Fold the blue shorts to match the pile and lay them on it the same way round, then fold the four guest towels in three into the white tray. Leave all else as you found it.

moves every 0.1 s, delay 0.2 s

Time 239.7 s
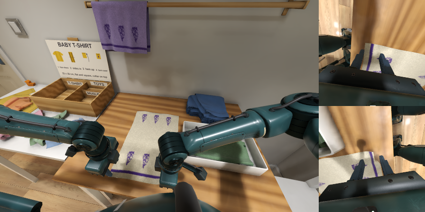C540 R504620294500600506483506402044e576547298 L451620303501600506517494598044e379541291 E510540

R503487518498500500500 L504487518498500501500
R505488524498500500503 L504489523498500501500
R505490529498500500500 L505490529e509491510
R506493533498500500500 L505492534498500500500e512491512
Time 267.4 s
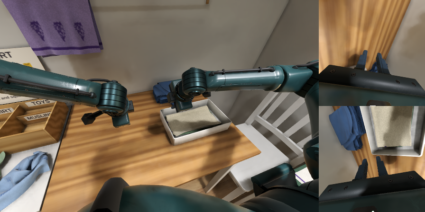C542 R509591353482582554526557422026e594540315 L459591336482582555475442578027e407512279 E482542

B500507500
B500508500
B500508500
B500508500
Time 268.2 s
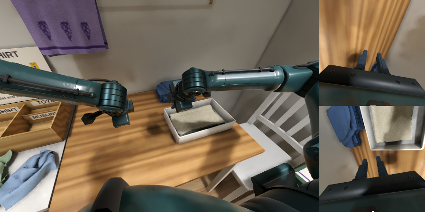C542 R509591353482582554526557422026e593540315 L459591336482582555475442578027e407512279 E482542

B500511500
B500511500
B500511499
B500511499
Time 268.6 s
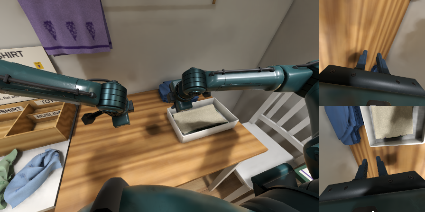C542 R509591353482582554526557422026e593540315 L459591336482582555475442578027e407512279 E482542

B500511500
B500511500
B500511500
B500511500
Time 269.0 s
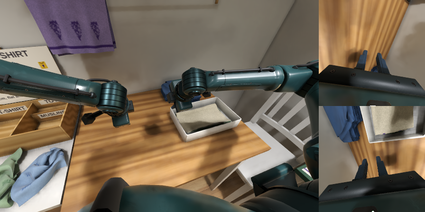C542 R509591353482582554526557422026e594540315 L459591336482582555475442578027e407512279 E482542

B500510500
B500510500
B501509500
B501508500
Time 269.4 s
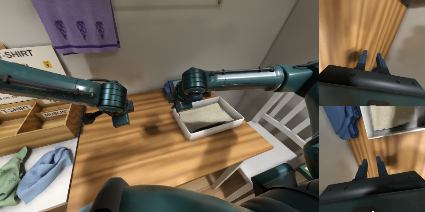C542 R509591353482582554526557422026e594540315 L459591336482582555475442578027e407512279 E482542

B500508500
B500507500
B500506500
B500505500
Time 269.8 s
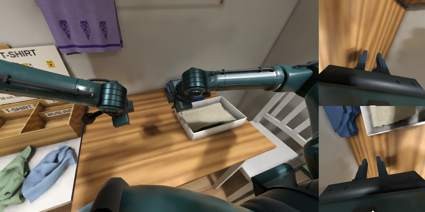C542 R509591353482582554526557422026e594540315 L459591336482582555475442578027e407512279 E482542

B500505500
L500500500 B500504500
hold
B500501500
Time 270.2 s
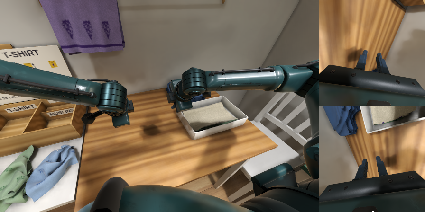C542 R509591353482582554526557422026e594540315 L459591336482582555475442578027e407512279 E482542

hold
hold
hold
hold
